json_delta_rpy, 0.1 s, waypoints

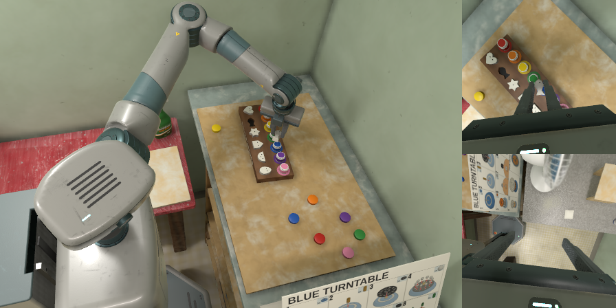R 344 -495 1340, 0 0 -100, 0 -100 0, 128. L 575 399 959, 15 18 -97, 79 -61 1, 25. Base. Camera 167 -302 1888, 19 56 -81, 97 -24 6

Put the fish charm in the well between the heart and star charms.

{"right": {"position": {"x": 0.1, "y": -0.1, "z": 0.0}, "rotation": {"roll": -0.1, "pitch": 0.0, "yaw": 0.0}}, "left": {"position": {"x": -46.1, "y": 93.7, "z": -1.0}, "rotation": {"roll": 1.0, "pitch": 0.5, "yaw": 26.3}, "grip": 0.15}, "base": {"forward": 0.5, "left": 0.0, "turn_left": 0.0}}
